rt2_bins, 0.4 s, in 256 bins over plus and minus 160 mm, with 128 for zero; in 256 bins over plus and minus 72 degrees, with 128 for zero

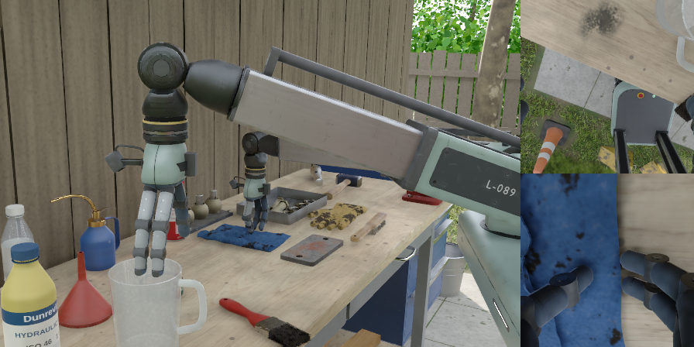R 667 -490 19, 0 0 -100, -30 -95 0, 22, tips 0 -20 145, 12 19 147, -12 19 146. L 645 316 260, 0 0 -100, 0 -100 0, 126, tips 0 75 145, 12 -74 147, -12 -74 147. Camera 395 1030 540, 16 -96 -23, -99 -17 2

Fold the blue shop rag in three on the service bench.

0 127 129 125 128 128 128 209 128 128 128 128 128 128 128 128 128 128 128 128 128 128 128 0 128 128 128 128 128 128 128 128 128
